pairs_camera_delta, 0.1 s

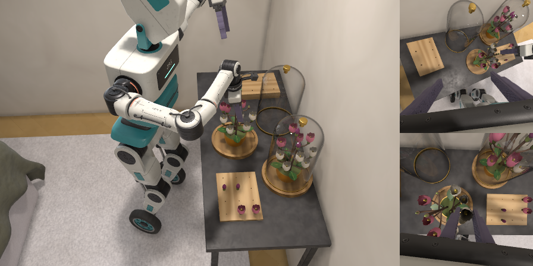R 173 -75 1495, 22 65 72, -8 75 -65, 32. L 116 -459 1582, 23 87 44, -16 48 -86, 128. Base. Camera 1336, -1 -66 -75

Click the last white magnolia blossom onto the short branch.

R: position x=+1 y=+5 z=+5 rotation rx=+0.0 ry=-0.1 rz=+0.0 grip=-5 | L: position x=+0 y=+0 z=+0 grip=+1 | base forward=+0 left=+0 turn_left=+0.0
